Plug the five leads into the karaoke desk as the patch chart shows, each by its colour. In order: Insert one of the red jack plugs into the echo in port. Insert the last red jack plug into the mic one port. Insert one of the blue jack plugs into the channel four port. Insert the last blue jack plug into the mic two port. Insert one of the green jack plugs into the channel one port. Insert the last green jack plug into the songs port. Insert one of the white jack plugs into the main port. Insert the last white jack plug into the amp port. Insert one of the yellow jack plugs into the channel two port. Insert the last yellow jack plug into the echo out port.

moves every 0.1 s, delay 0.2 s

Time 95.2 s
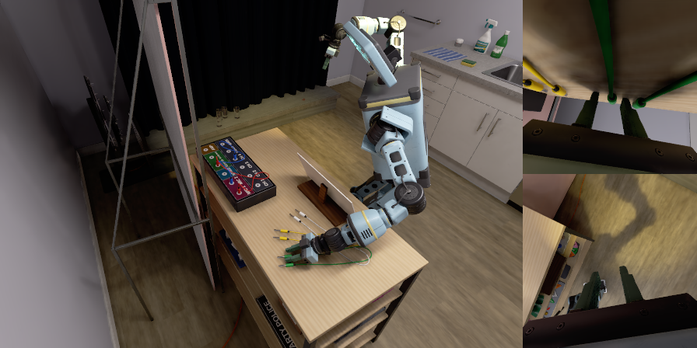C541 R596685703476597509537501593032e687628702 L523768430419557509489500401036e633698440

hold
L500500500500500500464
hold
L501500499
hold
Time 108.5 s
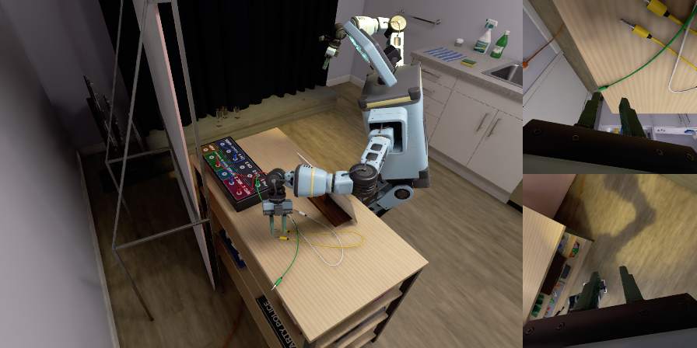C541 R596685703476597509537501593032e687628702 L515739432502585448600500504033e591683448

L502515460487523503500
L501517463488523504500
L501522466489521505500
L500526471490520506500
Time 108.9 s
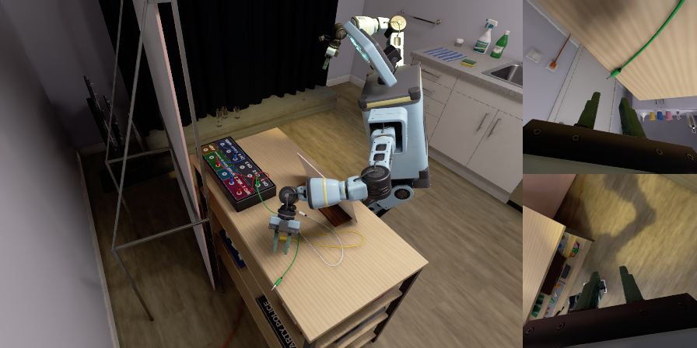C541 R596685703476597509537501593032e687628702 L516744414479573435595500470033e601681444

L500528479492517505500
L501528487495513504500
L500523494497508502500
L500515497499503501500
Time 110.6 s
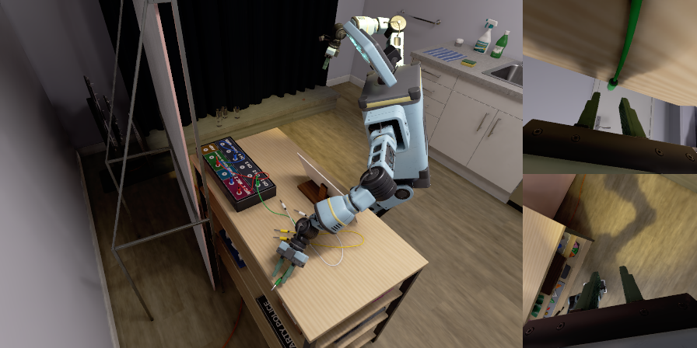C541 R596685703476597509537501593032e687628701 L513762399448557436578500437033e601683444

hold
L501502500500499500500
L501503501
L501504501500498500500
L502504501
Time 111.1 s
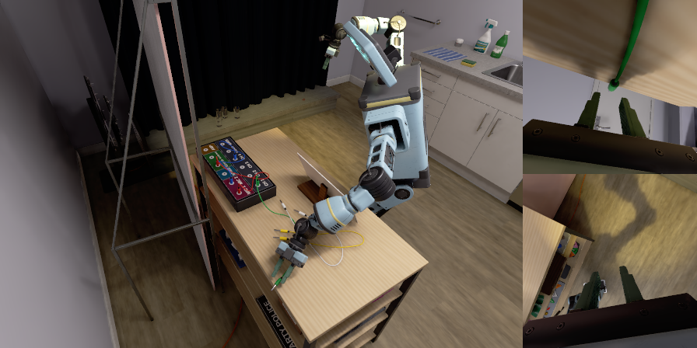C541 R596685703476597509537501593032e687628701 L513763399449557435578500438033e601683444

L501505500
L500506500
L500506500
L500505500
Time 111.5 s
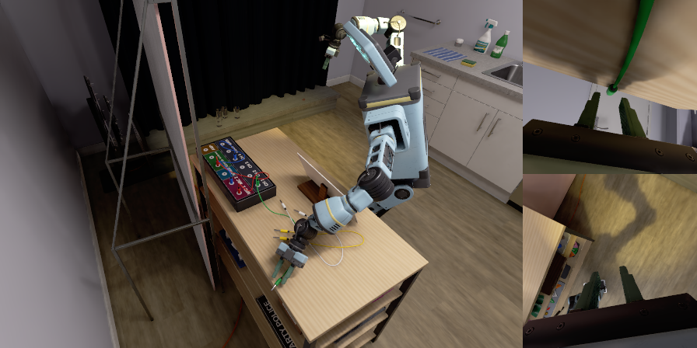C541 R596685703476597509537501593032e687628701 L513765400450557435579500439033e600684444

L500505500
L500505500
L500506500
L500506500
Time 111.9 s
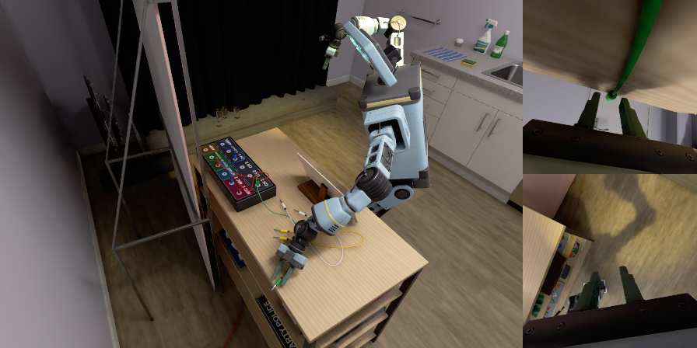C541 R596685703476597509537501593032e687628701 L513767400450557435579500439033e598685445

L500506500
L500500500
hold
hold
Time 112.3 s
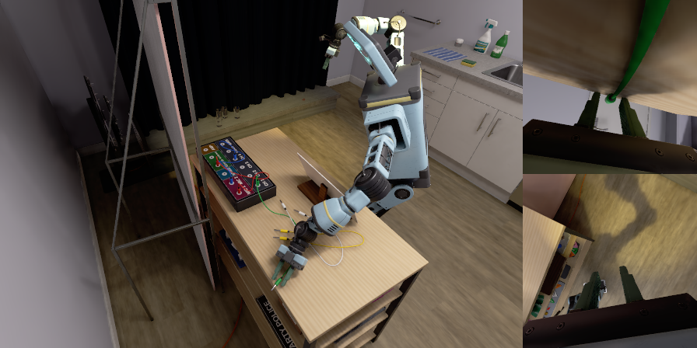C541 R596685703476597509537501593032e687628701 L513768400449556434579501439033e597685445

hold
hold
hold
L500500500500500500467
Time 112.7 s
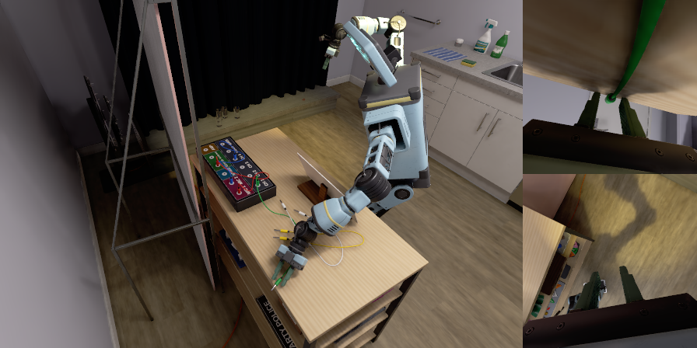C541 R596685703476597509537501593032e687628701 L513768400450557435579500439033e597685445

hold
hold
hold
hold
hold
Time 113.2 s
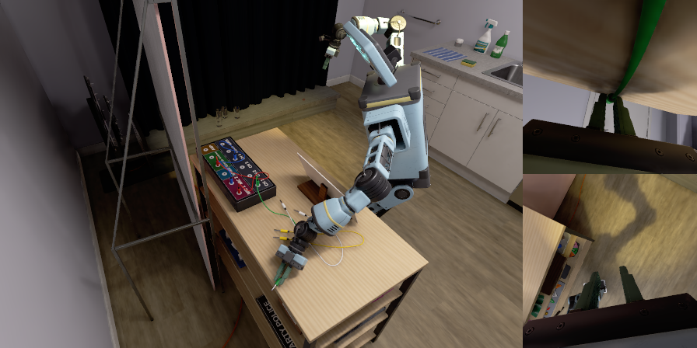C541 R596685703476597509537501593032e687628701 L513768400450557435579500439013e597685445

L500495500500499499500
L500488501501498499500
L498478505502495499500
L496470509504491498500
L493465517506487496500
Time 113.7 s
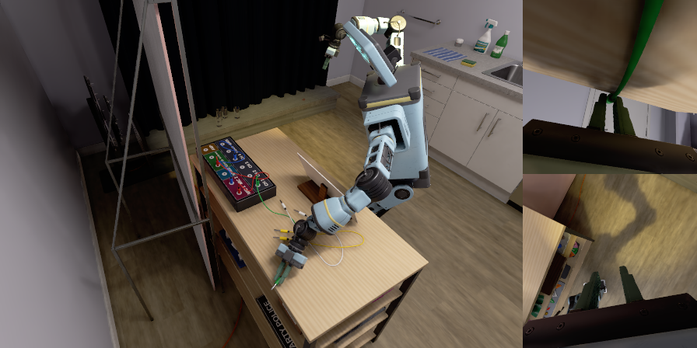C541 R596685703476597509537501593032e687628701 L513766400451558434580500440013e599684445

L491465524508483495500
L488468533510480496500
L486473539511479496500
L484476541511479496500
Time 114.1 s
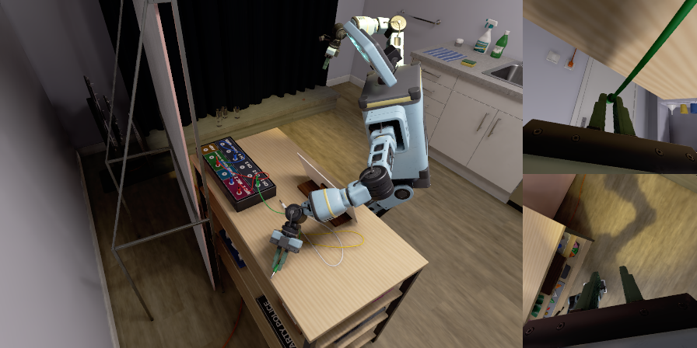C541 R596685703476597509537501593032e687628701 L511752407467566433590500456013e599682444

L483477542512478497500
L484478543512477499500
L484478543513477500500
L484478543513478501500e464498527
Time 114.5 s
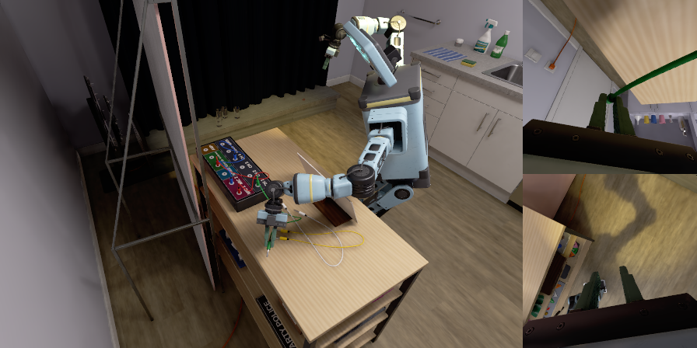C541 R596685703476597509537500593032e687628701 L505741425491579440599500486013e586685451

L484479543513478502500e466494528
L483479543512477503500
L483479543512477504500
L482478543512478506500
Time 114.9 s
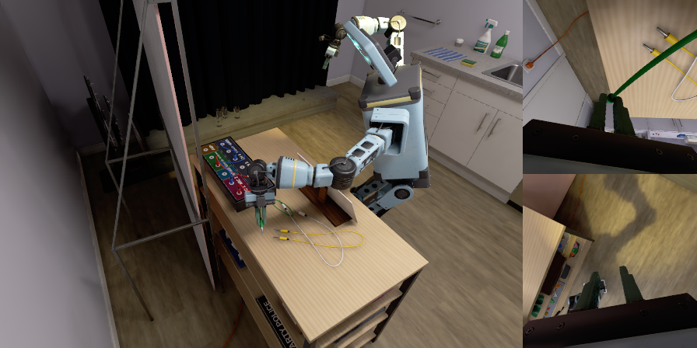C541 R596684703476597509537500593032e687628701 L499731444508590457598500519013e571685462

L482479542512478507500
L482480541511478508500
L481480542511477509500
L480481542511477510500
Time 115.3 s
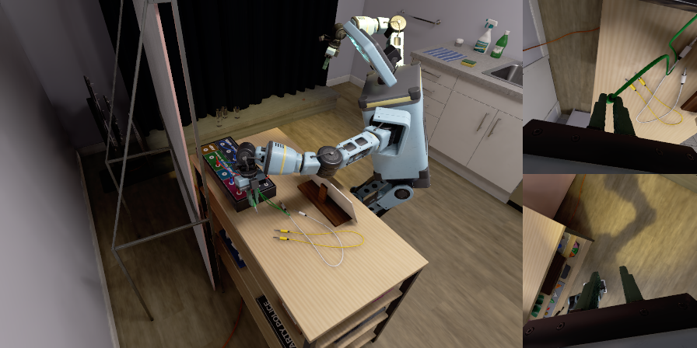C541 R596685703476597509537501593032e687628701 L491722463513597479586500551013e561682475

L479483542510478510500
L478486543508478511500
L477489545508478512500e496498507
L477492545507478512500
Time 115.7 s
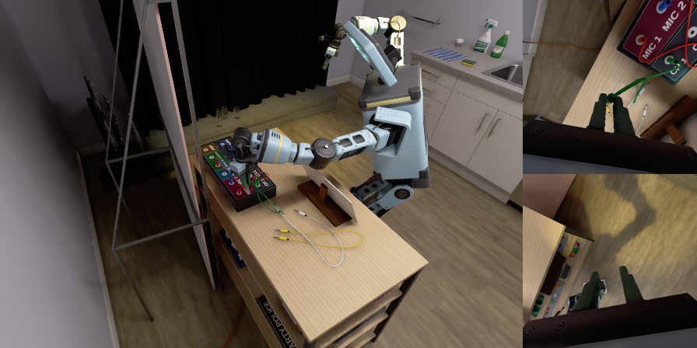C541 R596685703476597509537501593032e687628701 L483714481504600497564500576013e556679482

L476494546506478513500
L476497546505478514500
L476498546504478514500
L475499547503478514500
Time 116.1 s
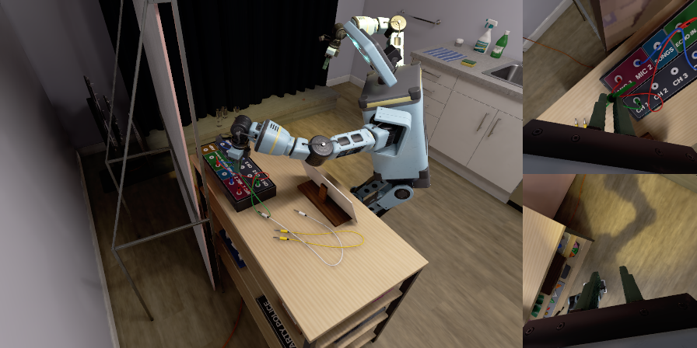C541 R596685703476597509537501593032e687628701 L473710501486599505536500593013e554679486

L475500546502479514500
L476504543501479514500
L477508540499479514500
L481517534498479513500e492507527
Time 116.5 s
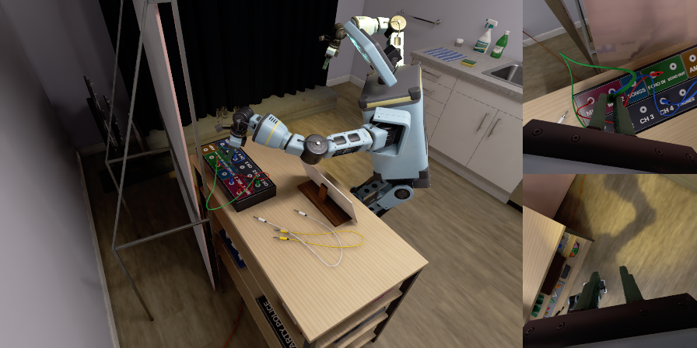C541 R596685703476597509537501593032e687628701 L463709521465594501503500600013e551682494

L486527526498481512500e494511522
L490537517498485509500e498517517
L494543509499490507500
L498543503499494504500
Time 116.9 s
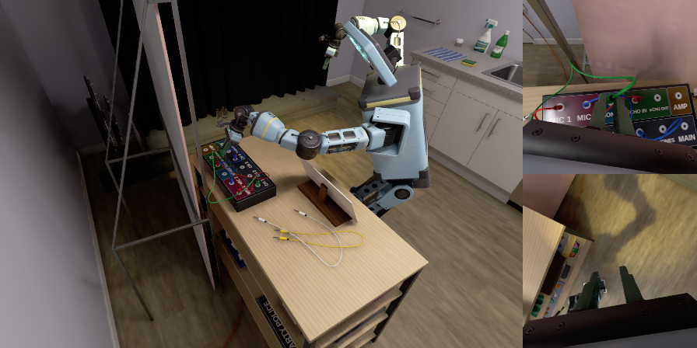C541 R596685703476597509537501593032e687628701 L455717536450586485472500596013e548686505

L500539501
L500528501
L501518500
L501508500
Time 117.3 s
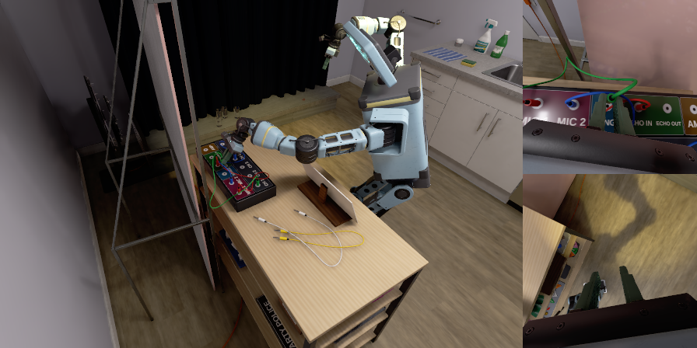C541 R596685703476597509537501593032e687628701 L453734538447582478462500592013e548694509

hold
hold
L501502502
L501504504
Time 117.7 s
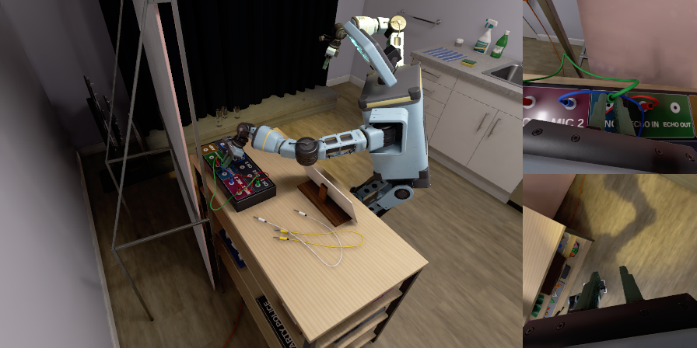C541 R596685703476597509537501593032e687628701 L453739538447582478462500593013e548697509

L502507505
L502508504
L501508502
L500507500
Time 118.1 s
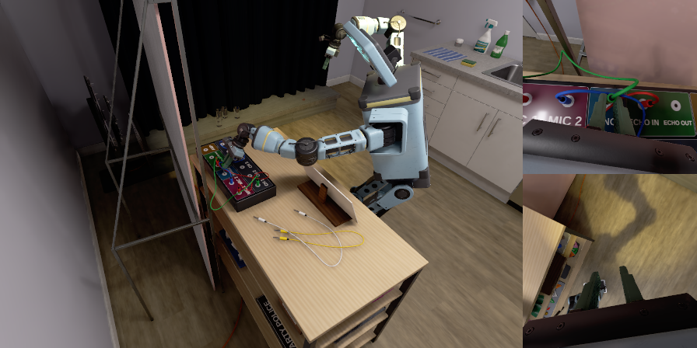C541 R596685703476597509537501593032e687628701 L454742540447582478462500592013e548697509

L500506500
L500504500
L500502500
hold
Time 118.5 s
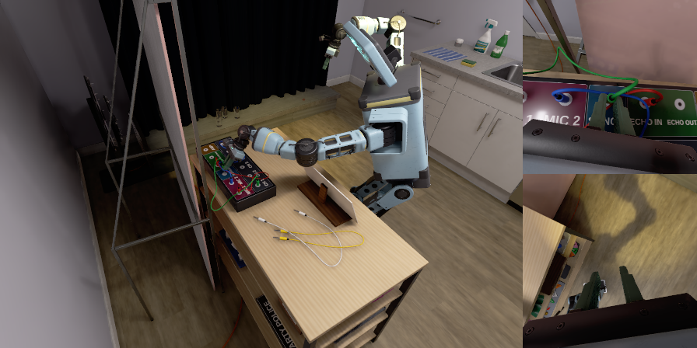C541 R596685703476597509537501593032e687628701 L454744540447582478462500592013e548699510

hold
L500502500
L500505500
L500507500
L500508500
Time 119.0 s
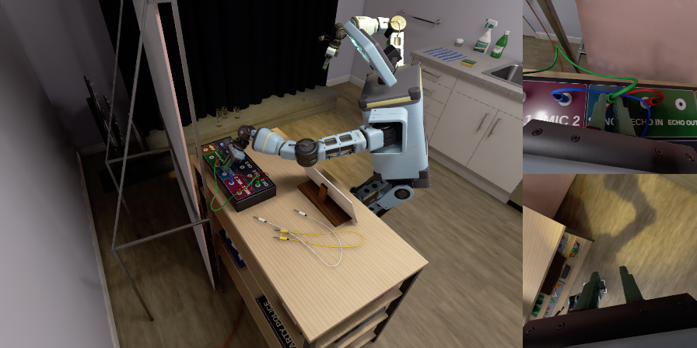C541 R596685703476597509537501593032e687628701 L454745540447582478462500592013e548699510

L500511500
L500512500
L500512500
L500515500
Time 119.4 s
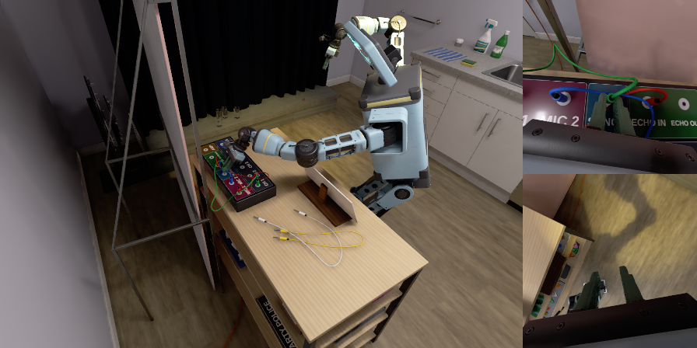C541 R596685703476597509537501593032e687628701 L454747540446582478462500592013e549700510

L500517500
L500519500
L500516500
L500514500
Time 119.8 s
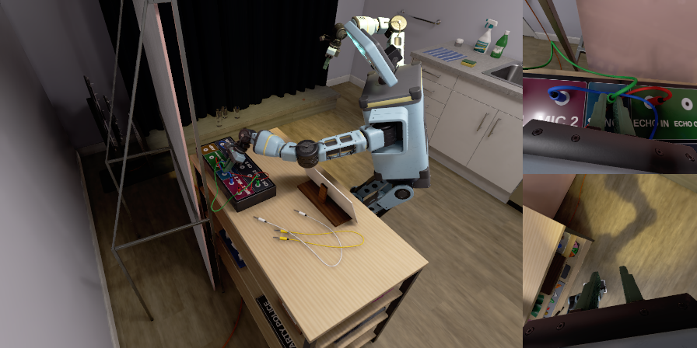C541 R596685703476597509537501593032e687628702 L454749540446581478462499592013e549702511

L500515500
hold
hold
L500516500
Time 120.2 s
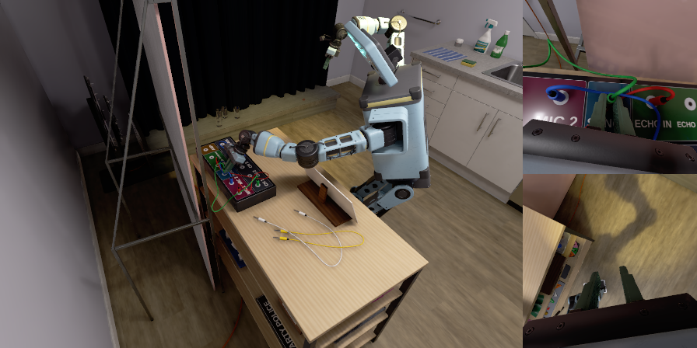C541 R596685703476597509537501593032e687628702 L454750540445581478461499592013e549702511

L500517500
hold
L500516500
L500510501e499498501
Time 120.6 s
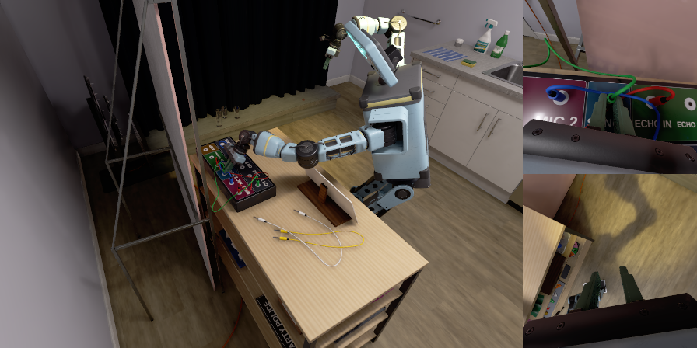C541 R596685703476597509537501593032e687628702 L454750540445581478461499592013e549702511

L500504501
L500501501
L500499501
L500498501
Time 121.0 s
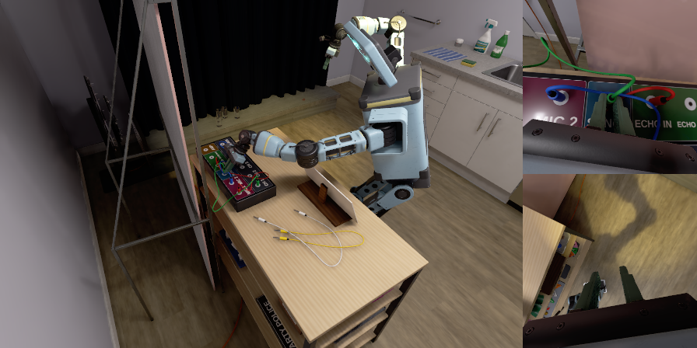C541 R596685703476597509537501593032e687628702 L454750540446581478462500592013e549701510

hold
hold
hold
hold
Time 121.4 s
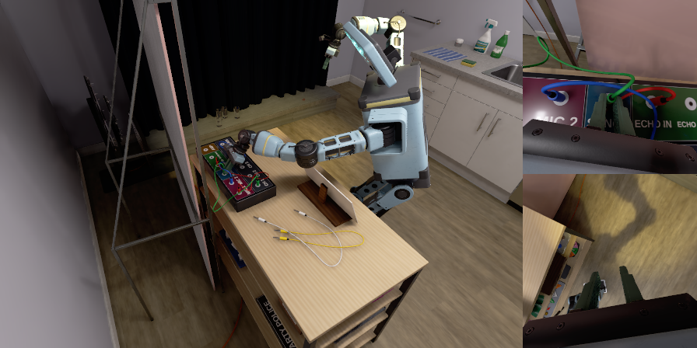C541 R596684703476597509537501593032e687628701 L454750540447582478462500592013e549701510

hold
hold
hold
hold
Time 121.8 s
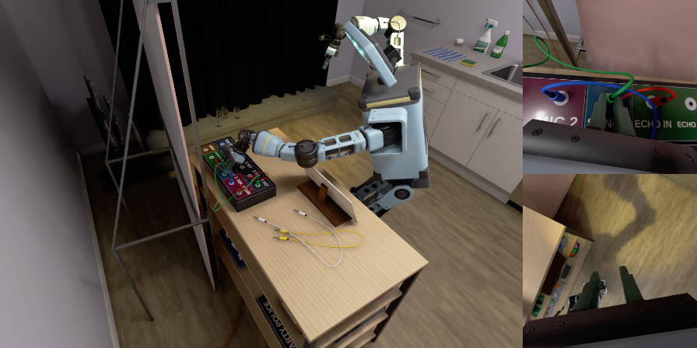C541 R596684703476597509537501593032e687628701 L454750540447582478462500592013e549701510

hold
hold
hold
hold
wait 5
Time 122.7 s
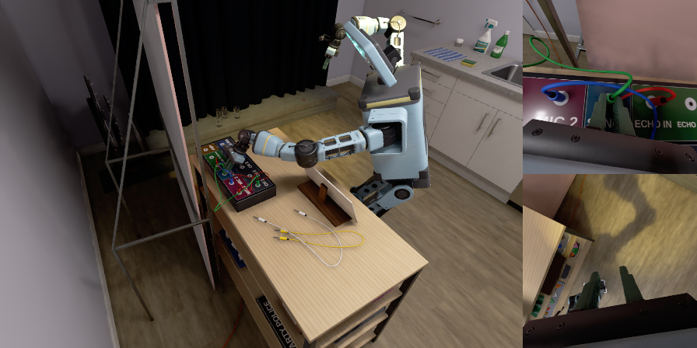C541 R596684703476597509537501593032e687628701 L454750540447582478462500592013e549701511

L500500500
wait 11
L500500500500500500520
hold
hold
hold
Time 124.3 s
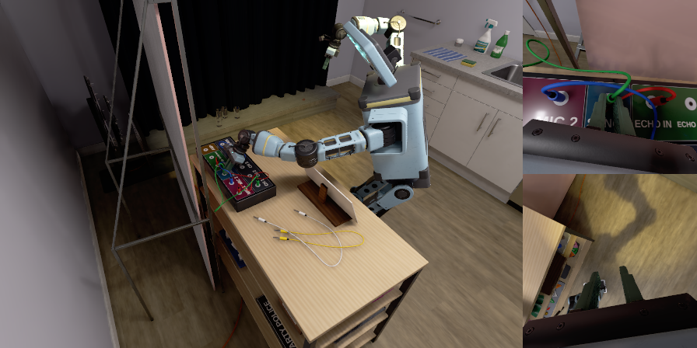C541 R596685703476597509537501593032e687628701 L454750540447582478462500592019e549701511

L500500500
L502495501
L505488503
L508477504501500499500
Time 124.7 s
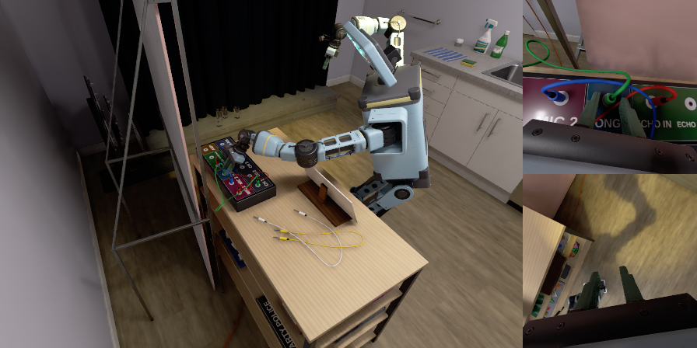C541 R596685703476597509537501593032e687628701 L454750540447582478462500592033e549701511

L510467504501500497500
L512458504503501493500
L513455504504503488500
L516454502505506485500
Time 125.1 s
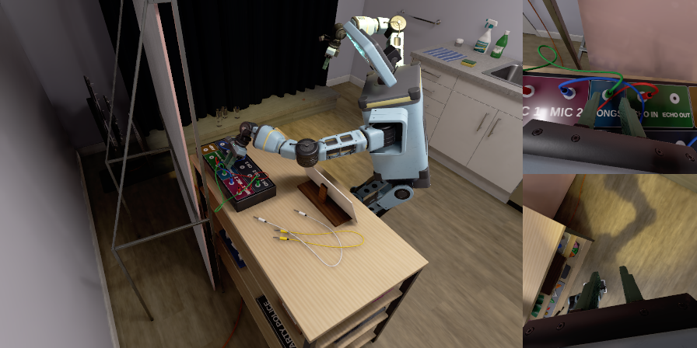C541 R596685703476597509537501593032e687628701 L458739542449584479462500593033e548697507

L521457501506510483500
L528462498504513485500e501478488
L535466496503515489500
L542470495501516493500
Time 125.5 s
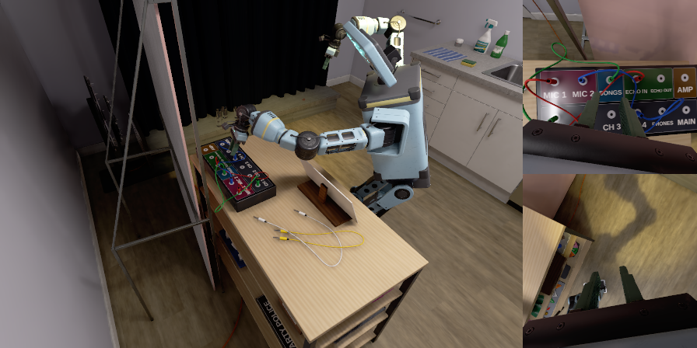C541 R596685703476597509537501593032e687628701 L466719542467594492474500597033e547688507

L546473494500516496500
L548476493500517498500
L548477493500517499500
L548477493500517499500e516495468
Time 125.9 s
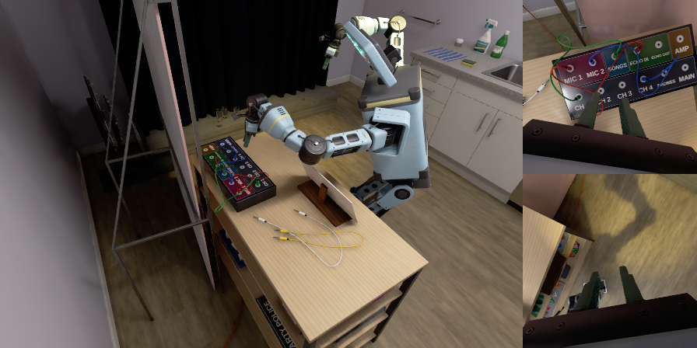C541 R596685703476597509537501593032e687628701 L484706540474597499498500600033e551684494

L548476493500516499500e518487468
L549476493501515499500e519485470
L549477493501513499500e520484472
L544479493500511499500e518486477
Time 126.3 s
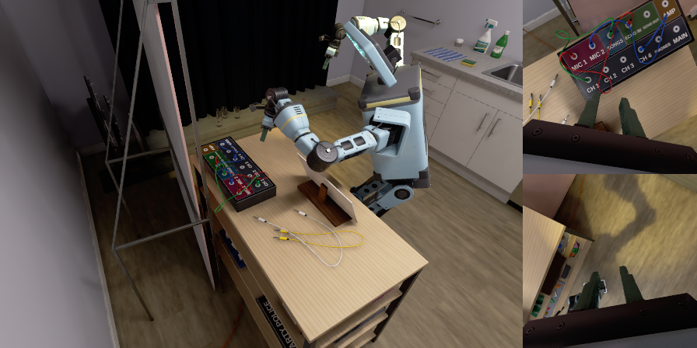C541 R596685703476597509537501593032e687628702 L505695536474596506523500597033e558681479

L537482494500508499500
L527487497500504499500
L517492498500502499500
L508497499e504495496
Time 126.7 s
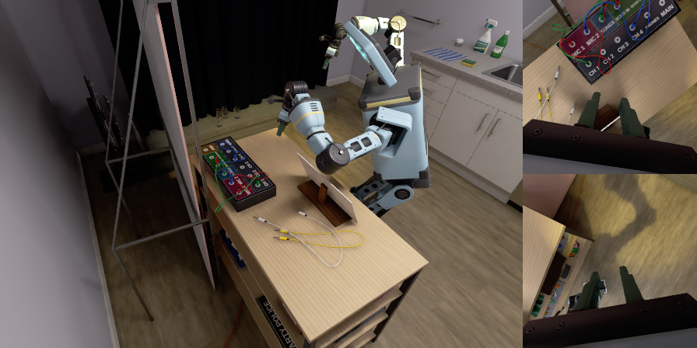C541 R596685703476597509537501593032e687628702 L523686533475596510537500593033e565675470

hold
L500500500
hold
hold
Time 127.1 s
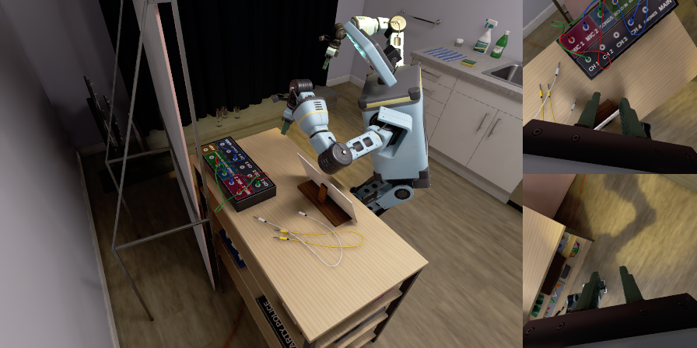C541 R596685703476597509537501593032e687628701 L526685532476597510538500592033e567674468

B497503501
B491507503
B484513504
B478519506
B472524508
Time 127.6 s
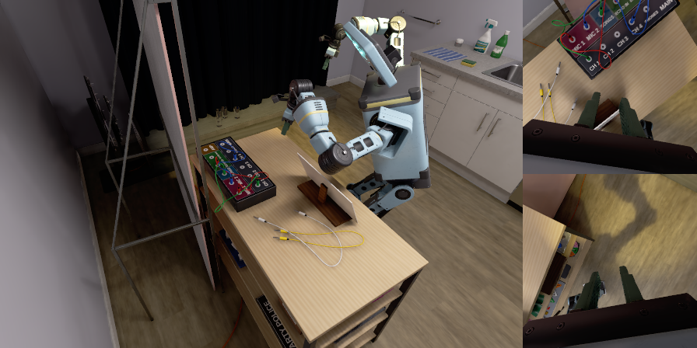C541 R596685702476597509537501593032e687628700 L526685531476597509538500593033e568674466

B467528510
B463531511
B461534511
B459535512
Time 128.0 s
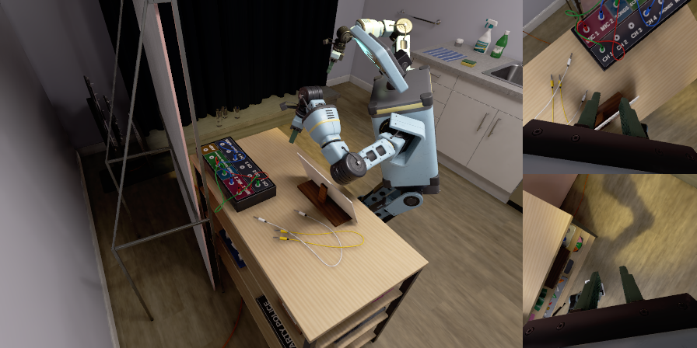C541 R600685686476597508535501594032e691628687 L535685514476597509536500593033e577674450

B458535512
B458535512
B460534511
B463531511
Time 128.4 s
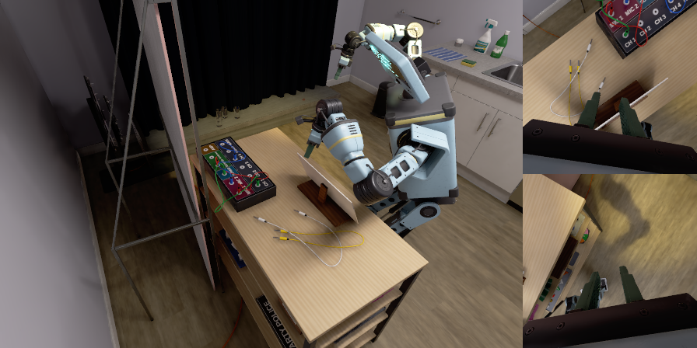C541 R607685663476597508531500595032e698628667 L548685488476597508532500595033e593674427

B467528510
B472524508
B477520507
B483515505
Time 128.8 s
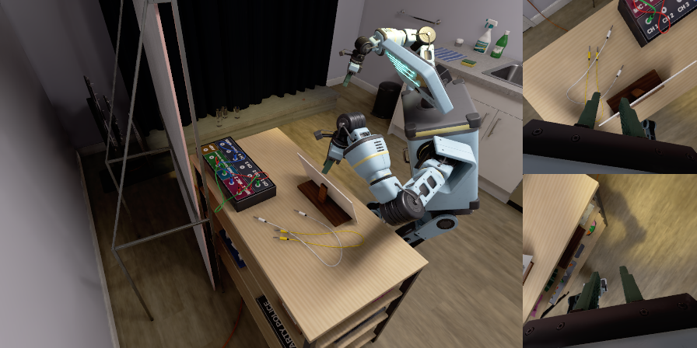C541 R615684642475597507528500596032e705628650 L561685466475597508529500596033e608674406

B490509503
hold
hold
hold
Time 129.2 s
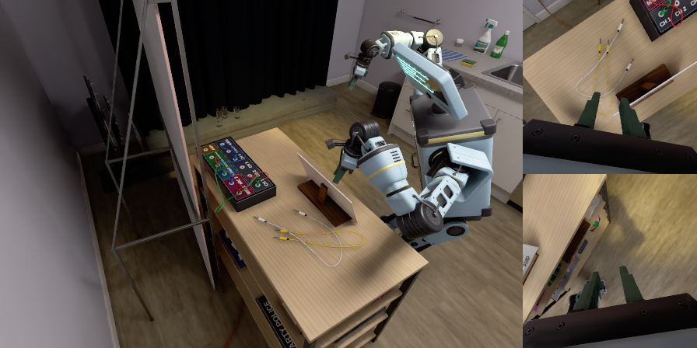C541 R619684632475597507527500596032e709628641 L568685454475597507528500596033e615674395

hold
hold
hold
hold
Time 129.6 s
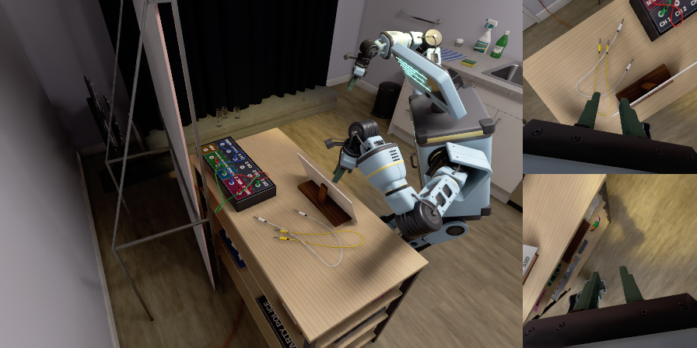C541 R618685633475597506527501596032e709628641 L567685456475597507528500596033e615674396

hold
L500501500500497499500
L500502500499494497500e498495502
L500504500499489494500e497490504
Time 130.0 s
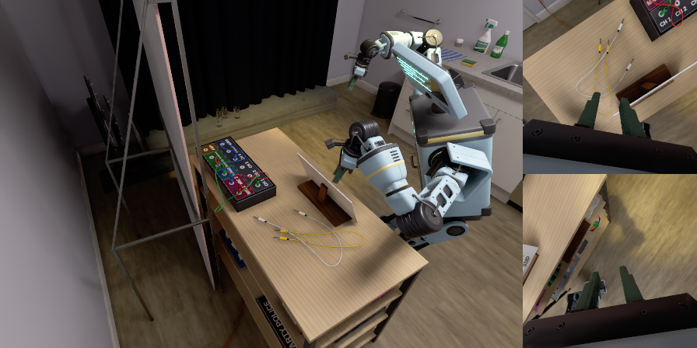C541 R618685633475597506527501596032e709628641 L567685455475597507528500596033e615674395

L500506502499485492500e495489506
L500510503499481490500
L500513504499478489500
L499516505500476488500
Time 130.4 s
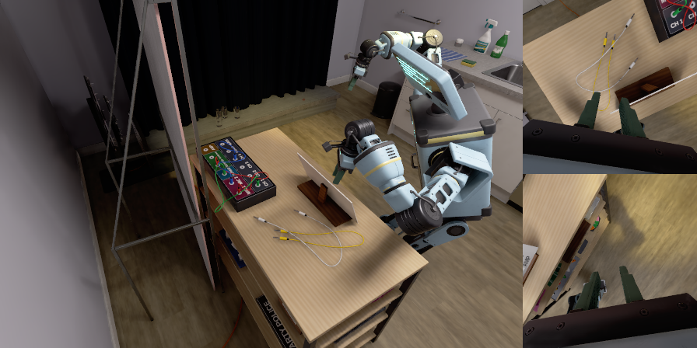C541 R618684633475597506527501596032e709628641 L567687456482598503513500599033e614671397

L498518507502476488500
L497520509503477489500
L497522510504477489500
L496524511505476489500
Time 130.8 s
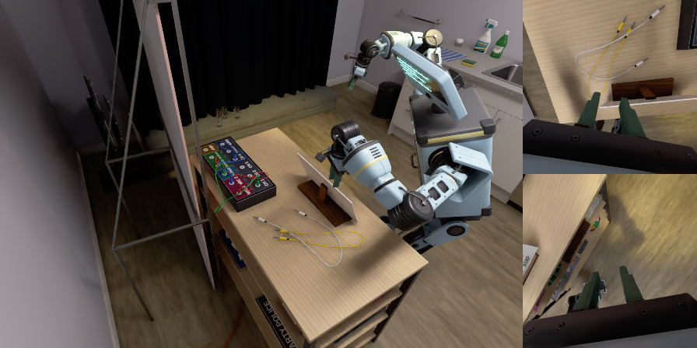C541 R618685633475597506527501596032e709628641 L567693458500600500478500598033e609671402

L495525512506477490500
L495526513506477491500
L494527513507477491500
L493527514509477492500
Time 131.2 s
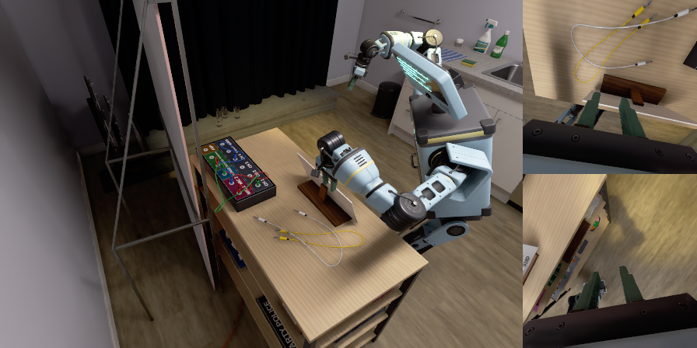C541 R618685633475597506527501596032e709628641 L565703463515598509446500584033e607676404

L493528514509476493500
L492529515510476493500
L491528515510477494500e506511493
L491529515511477496500
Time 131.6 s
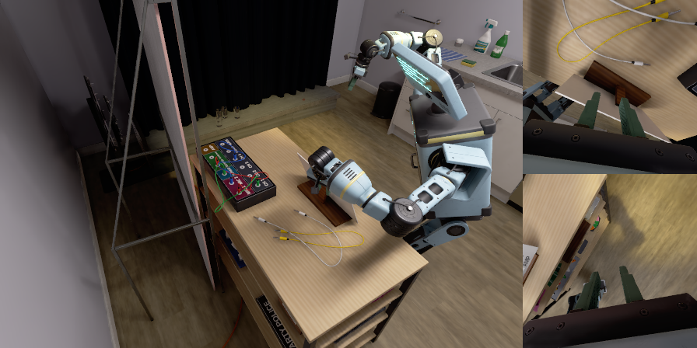C541 R618685633475597506527501596032e709628641 L562715469521594527420500560033e607682403

L491529515511477497500
L490528514511477497500
L490528514512477498500
L490528513512477500500
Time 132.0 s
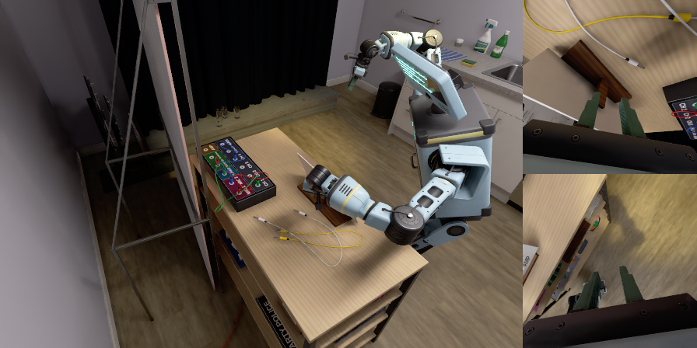C541 R618685633475597506527501596032e709628641 L558728476515586548404500529033e610687400

L490528512512477501500
L489528511512476502500
L489528510512476502500
L490528509512477503500
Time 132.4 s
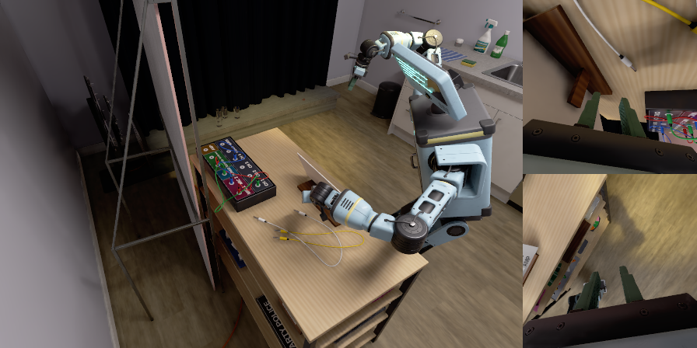C541 R618685633475597506527501596032e709628641 L554740482497576565400500495033e615693396

L491529508511479505500
L493528506509482505500
L496526504507486504500e500506502
L498519503504492502500
